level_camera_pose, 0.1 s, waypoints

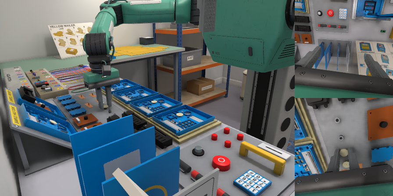R -164 292 696, 0 100 0, -83 0 -56, 20. L 107 14 246, 0 100 0, 47 0 -88, 110. Camera 307, -2 37 93, 100 5 0
R459573424500600500417500444020 L527504311500600500547500412110

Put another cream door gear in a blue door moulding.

R462565427501600500418500443010
